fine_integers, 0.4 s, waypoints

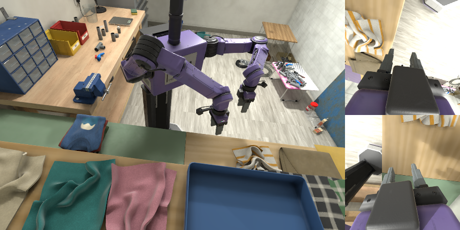R 470 -10 987, 11 9 -99, 94 -33 7, 47. L 438 216 987, 14 0 -99, -86 50 -12, 47. Base. Camera 762 -511 1686, -51 39 -76, 55 83 6
46991,-979,98710,-25444,-18040,-2186,4715,43828,21577,98653,-15110,26146,-1039,4662,0,0,0

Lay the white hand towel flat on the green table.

49371,1972,95383,-25338,-17941,-2119,4715,49390,22867,95363,-15248,26381,-792,4662,0,0,-1
